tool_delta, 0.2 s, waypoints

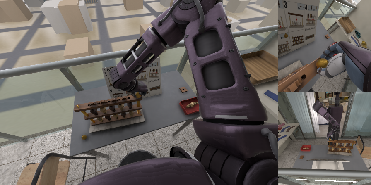R -6 441 303, -6 100 -5, 82 8 57, 26, tips 12 21 104, 20 59 105, 5 59 105, -9 36 47, -18 35 43. Base. Head -15 54. Camera 721, 0 81 58, 100 0 0

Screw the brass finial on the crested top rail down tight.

R501500501500497466514t500493499i500506501m500507501r500499503l500499503 B500500500
